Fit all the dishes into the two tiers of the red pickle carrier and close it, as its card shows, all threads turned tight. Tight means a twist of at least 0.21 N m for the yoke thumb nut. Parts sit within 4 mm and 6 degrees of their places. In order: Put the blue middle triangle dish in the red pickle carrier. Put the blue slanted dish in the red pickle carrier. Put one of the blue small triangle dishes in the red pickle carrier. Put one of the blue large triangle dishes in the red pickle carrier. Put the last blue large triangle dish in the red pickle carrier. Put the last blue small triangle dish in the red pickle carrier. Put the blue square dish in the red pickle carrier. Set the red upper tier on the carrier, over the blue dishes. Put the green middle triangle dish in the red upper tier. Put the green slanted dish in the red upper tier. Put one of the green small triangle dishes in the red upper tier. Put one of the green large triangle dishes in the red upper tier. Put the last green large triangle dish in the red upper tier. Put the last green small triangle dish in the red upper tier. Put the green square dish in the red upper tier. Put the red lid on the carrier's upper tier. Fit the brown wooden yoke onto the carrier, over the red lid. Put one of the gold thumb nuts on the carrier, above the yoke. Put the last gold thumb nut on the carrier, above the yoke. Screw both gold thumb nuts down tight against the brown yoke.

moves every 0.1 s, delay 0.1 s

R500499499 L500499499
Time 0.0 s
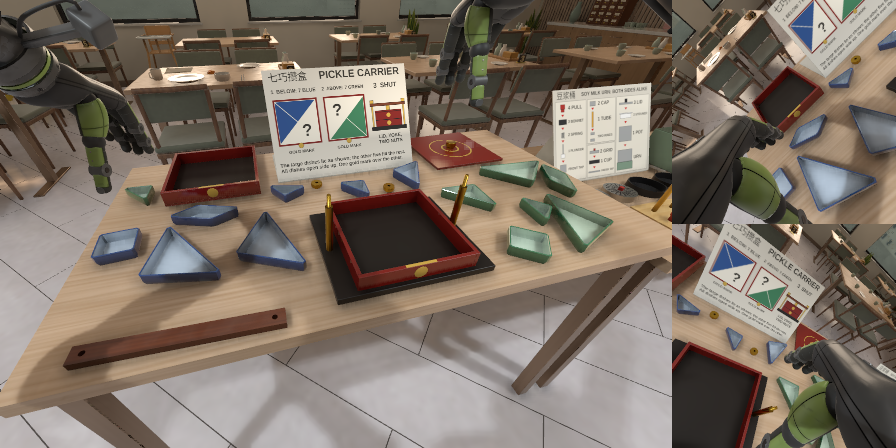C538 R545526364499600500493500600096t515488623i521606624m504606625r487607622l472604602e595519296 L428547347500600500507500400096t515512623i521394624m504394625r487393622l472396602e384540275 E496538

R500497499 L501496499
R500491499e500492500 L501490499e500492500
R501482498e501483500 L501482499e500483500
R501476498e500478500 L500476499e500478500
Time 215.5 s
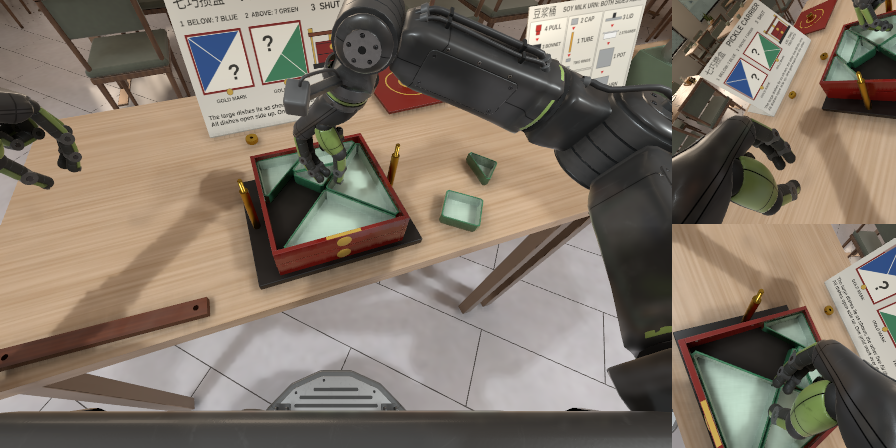C555 R501585337520596479427529562018t515530624i524563625m507563625r490540566l479539560e581552313 L411569320500600500462500407018t515470624i524436625m507436626r490460566l478461560e368550237 E500555

R549480521503524502500e532487486
R549484522504524502500
R549487522505523502500
R550489522505524501500
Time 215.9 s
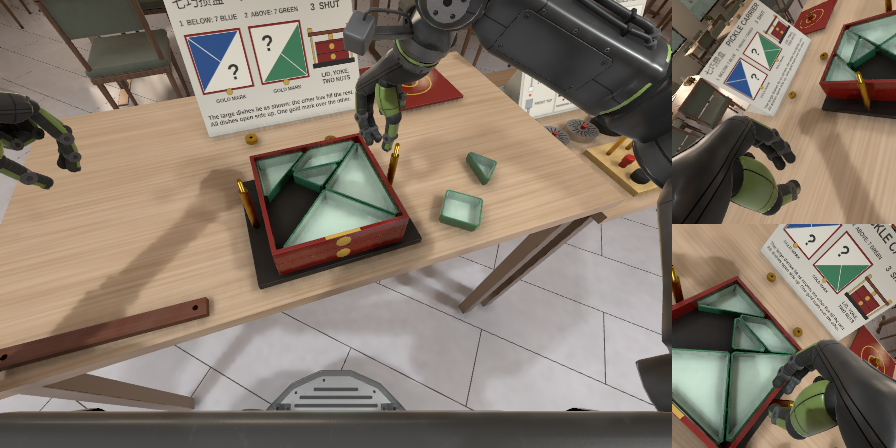C555 R521576346509597479453523585018t515530624i524563625m507563625r490540566l479539560e596548306 L411569320500600500462500407018t515470624i524436625m507436626r490460566l478461560e368550237 E500555

R552492522504524500500
R551494522504523500500
R551495523505523500500
R550497522505523499500
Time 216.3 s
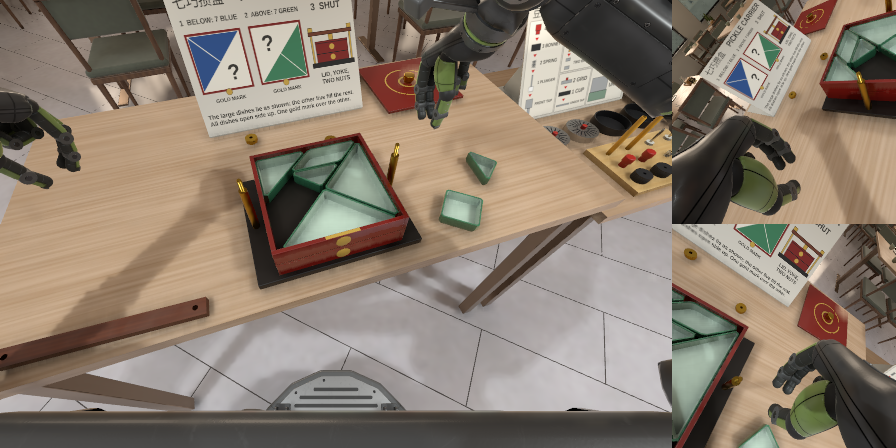C555 R543573357501599483486517598018t515530624i524563625m507563625r490540566l479539560e606547299 L411568320500600500462500407018t515470624i524436625m507436626r490460566l478461560e368550237 E500555

R551499522504523499500e513496488
R551502522504522499500 Le500499500
R550505522505522498500
R548509521504521498500
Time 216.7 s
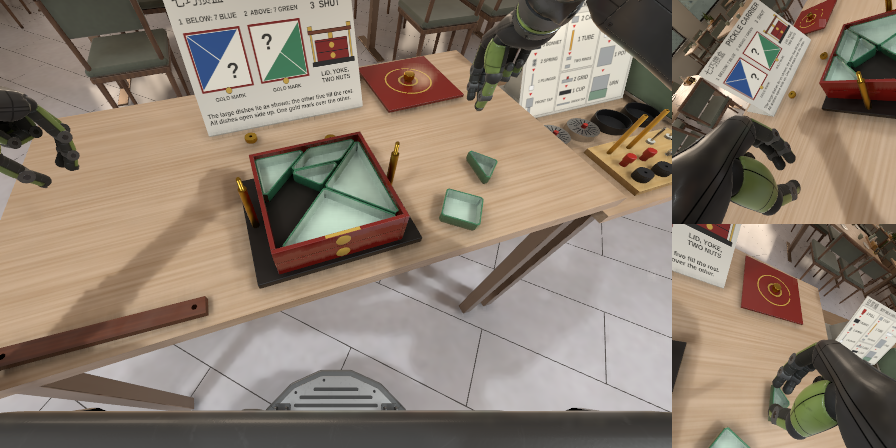C555 R565573368497599490521511597018t515530624i524563625m507563625r490540566l479539560e612545294 L411568320500600500462500407018t515470624i524436625m507436626r490460566l478461560e368550237 E500555

R545519520503519498500
R540528518503517498500
R529539513503512498500
R516547506502507499500
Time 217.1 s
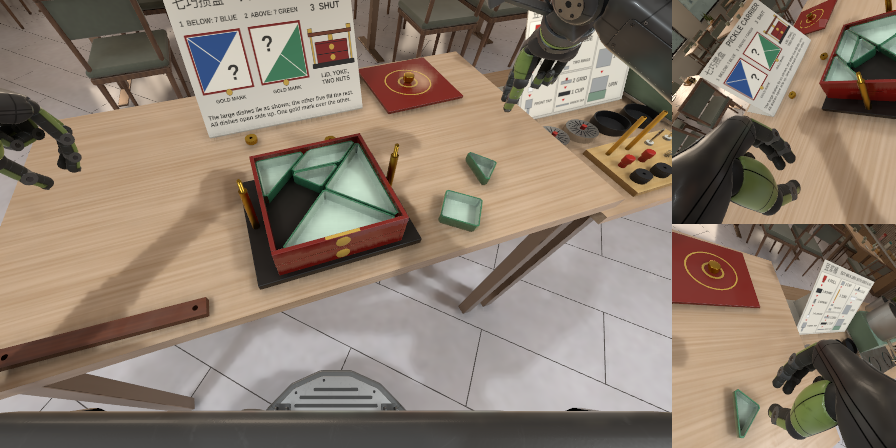C555 R585581377497600495548506587018t515530624i524563625m507563625r490540566l479539560e613549293 L411569320500600500462500407018t515470624i524436625m507436626r490460566l478461560e368550236 E500555

R507548502
R502544500
R500536499
R499527499
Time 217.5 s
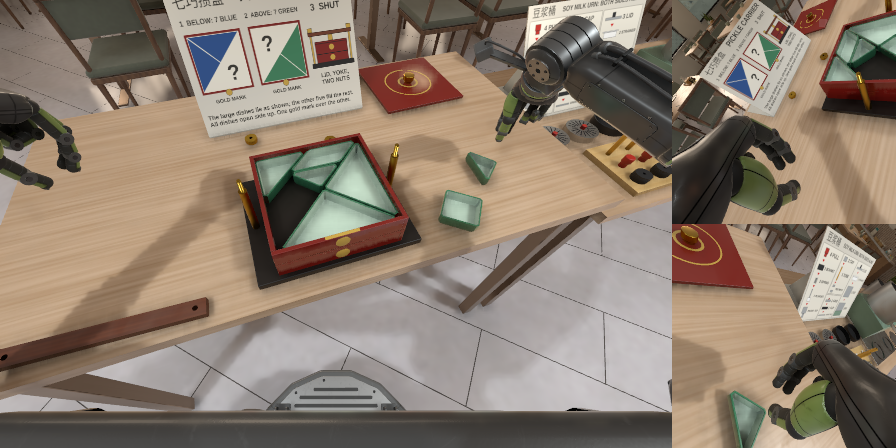C555 R589602379498600497554504584018t515530624i524563625m507563625r490540566l479539560e614558292 L411569320500600500462500407018t515470624i524436625m507436626r490460566l478461560e368550236 E500555

R500516499
R500506499
hold
hold
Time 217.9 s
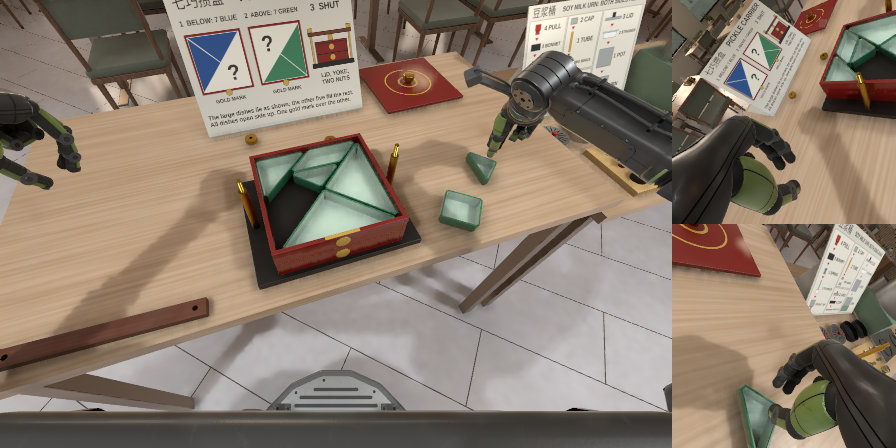C555 R589610379498600497554504584018t515530624i524563625m507563625r490540566l479539560e614562291 L411569320500600500462500407018t515470624i524436625m507436626r490460566l478461560e368550236 E500555

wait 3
R500498499
hold
R500499499
hold
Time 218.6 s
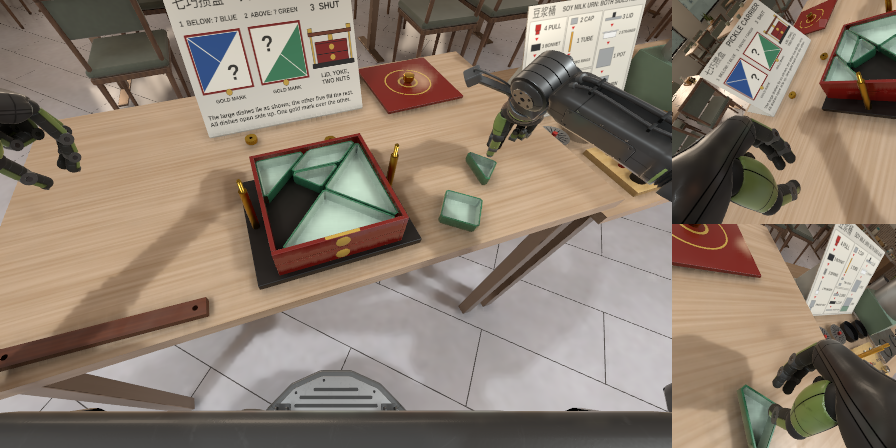C555 R589610379498600497554504584018t515530624i524563625m507563625r490540566l479539560e614562291 L411569320500600500462500407018t515470624i524436625m507436626r490460566l478461560e368550236 E500555

R500501499
R500510500
R500519500501500500500
R500520499e499505500
R500516499
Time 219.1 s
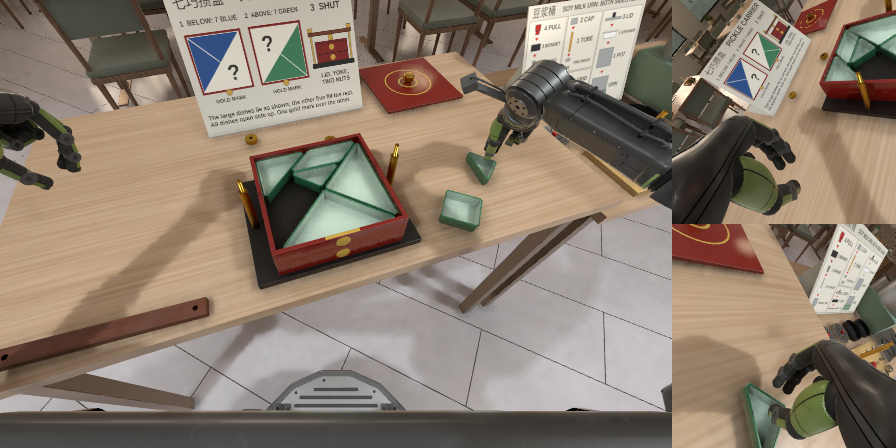C555 R589614380498600497554504584018t515530624i524563625m507563625r490540566l479539560e613564291 L411569320500600500462500407018t515470624i524436625m507436626r490460566l478461560e368550237 E500555

R500508499
hold
hold
hold
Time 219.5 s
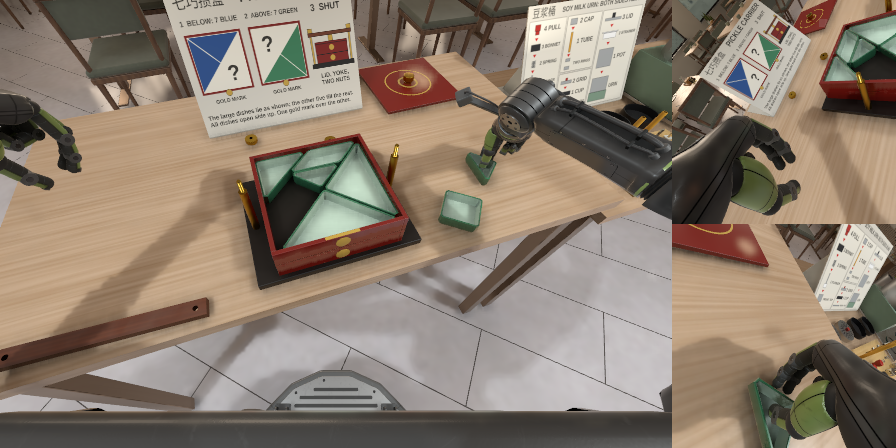C555 R588619379498600498554503584018t515530624i524563625m507563625r490540566l479539560e613565291 L411569320500600500462500407018t515470624i524436625m507436626r490460566l478461560e368550236 E500555

Rt500504500i500495500m500496500
hold
Rt500504500i500494500m500496500
Rt500504500i500494500m500495500
Rt500504500i500494500
